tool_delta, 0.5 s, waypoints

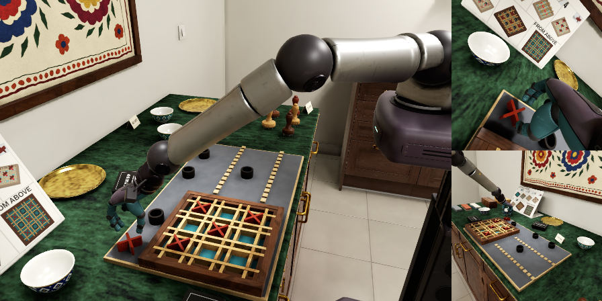R -247 561 677, 1 100 0, -95 1 31, 41, tips 14 19 124, 24 75 125, 7 75 125, -10 40 66, -21 39 59. Base. Camera 643, 0 46 89, 100 1 0

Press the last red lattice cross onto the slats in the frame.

R502507512499500500499t501502500i500498500m500498500l500500500 B500500501
